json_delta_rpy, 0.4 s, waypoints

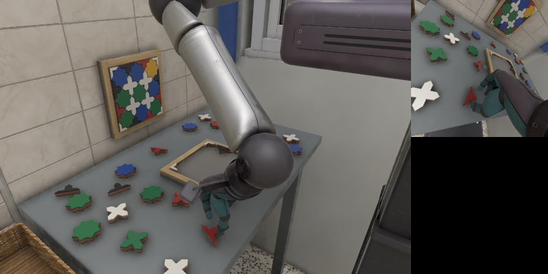R 221 199 40, 0 0 -100, 89 -46 0, 19, tips 15 23 124, 15 71 125, 7 43 74, -10 40 66, -21 39 60. Base. Camera -7 540 449, 52 -71 -47, -81 -59 -1

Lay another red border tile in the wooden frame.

{"arm": {"position": {"x": -0.4, "y": 2.3, "z": -4.3}, "rotation": {"roll": 0.2, "pitch": 0.0, "yaw": 1.4}, "thumb": {"thumb_x": 0.1, "thumb_y": 0.1, "thumb_z": 0.0}, "index": {"index_x": -0.2, "index_y": 0.4, "index_z": 0.0}, "middle": {"middle_x": -0.8, "middle_y": 0.4, "middle_z": -0.3}, "ring": {"ring_x": 0.0, "ring_y": 0.0, "ring_z": 0.4}, "little": {"little_x": 0.3, "little_y": 0.0, "little_z": 0.2}}}
